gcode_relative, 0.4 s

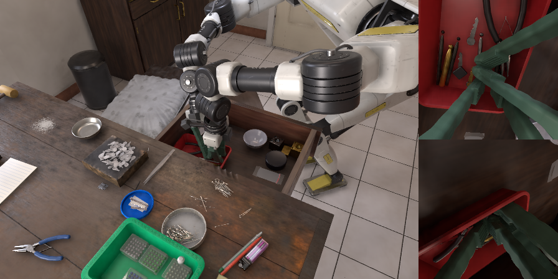R 674 239 24, -1 58 -81, -65 61 44, 0. L 641 252 23, -8 -11 -99, -59 -80 14, 10. Camera 798 868 762, -14 -68 -72, -97 25 -5

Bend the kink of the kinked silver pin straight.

T1 G91 G1 X0.0 Y0.0 Z-2.7
T2 G91 G1 X0.0 Y0.0 Z0.0 A0.0 B0.0 C0.0 S9.9
